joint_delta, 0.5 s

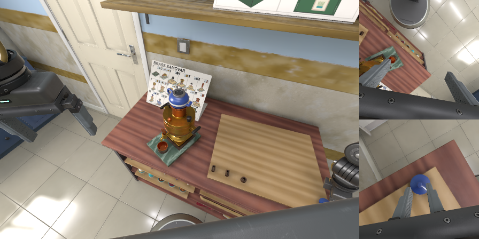R joints 91 90 -138 105 -64 -22 63, 163 -656 876, -28 -26 -92, -68 73 0, 28. L joints 142 36 -95 139 -72 47 -162, 324 207 1301, 0 0 -100, 0 100 0, 110. Torso joints 848. Camera 126 -11 1540, 64 -9 -77, -13 -99 0

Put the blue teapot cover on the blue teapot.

R496501498494510500492500
